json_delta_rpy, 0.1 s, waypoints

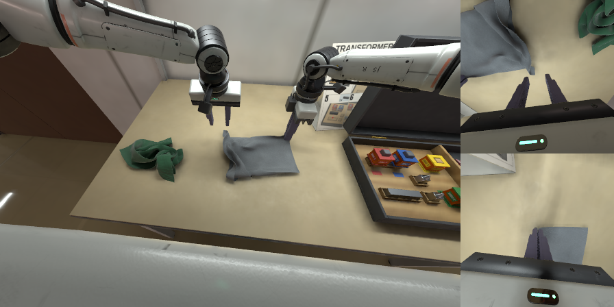R 554 -171 834, -1 0 -100, -100 0 1, 2. L 541 85 897, 29 3 -96, -6 100 2, 44. Base. Head 6 54. Camera 142 7 1268, 58 6 -81, 10 -100 0

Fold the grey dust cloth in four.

{"right": {"position": {"x": -0.7, "y": 0.2, "z": 0.6}, "rotation": {"roll": -0.4, "pitch": -0.4, "yaw": -0.1}, "grip": 0.00}, "left": {"position": {"x": -1.4, "y": 0.2, "z": 1.3}, "rotation": {"roll": -4.2, "pitch": 3.9, "yaw": 14.1}}, "base": {"forward": 0.3, "left": 0.6, "turn_left": 0.0}, "head": {"pan": 0.0, "tilt": -0.4}}
